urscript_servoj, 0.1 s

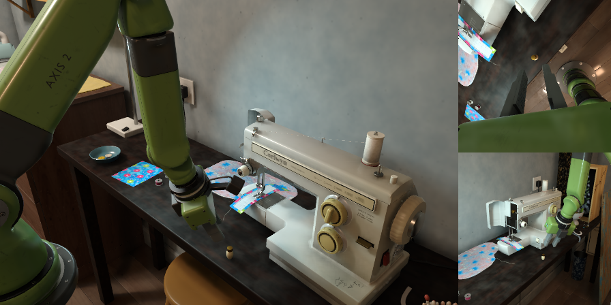R joints -38 36 141 6 -23 36, 281 215 89, 32 24 -92, 15 -97 -21, 30. Camera 301 -376 577, 0 89 -46, 100 -1 0
servoj([-0.6548, 0.6214, 2.4555, 0.1104, -0.4048, 0.6367])
rq_move(182)

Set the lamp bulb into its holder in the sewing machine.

servoj([-0.6890, 0.6492, 2.4567, 0.2383, -0.4532, 0.5795])
